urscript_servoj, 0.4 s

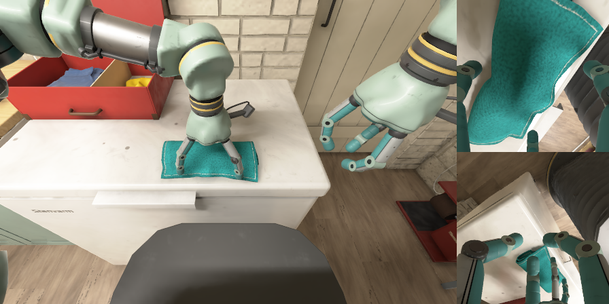R joints 134 54 -100 131 -89 101 104, 332 -202 150, 9 14 -99, -50 86 8, 31, tips 0 -23 147, 20 12 146, -20 12 147. L joints 116 19 -107 113 -96 88 -63, 406 38 37, 0 0 -100, -58 -82 0, 140, tips 0 78 147, 67 -39 147, -68 -39 147. Torso joints 217. Base. Head 0 48. Camera 104 -1 401, 67 0 -75, 0 -100 0
servoj([2.3311, 0.9484, -1.7457, 2.2944, -1.5500, 1.7670, 1.8237]) # right
rq_move(200) # right
set_thumb([0.000, -0.023, 0.147]) # right
set_index([0.020, 0.012, 0.146]) # right
set_middle([-0.020, 0.012, 0.147]) # right
servoj([2.0276, 0.3285, -1.8629, 1.9735, -1.6696, 1.5398, -1.1050]) # left
rq_move(4) # left
set_thumb([0.000, 0.078, 0.147]) # left
set_index([0.067, -0.039, 0.147]) # left
set_middle([-0.068, -0.039, 0.147]) # left
set_torso([0.217])
set_base([0.000, 0.000, 0.0000])
set_head([0.0005, 0.8386])

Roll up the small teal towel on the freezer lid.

rq_move(201) # right
servoj([2.0702, 0.3370, -1.8418, 1.9539, -1.6304, 1.5812, -1.1507]) # left
rq_move(5) # left
set_middle([-0.067, -0.039, 0.147]) # left
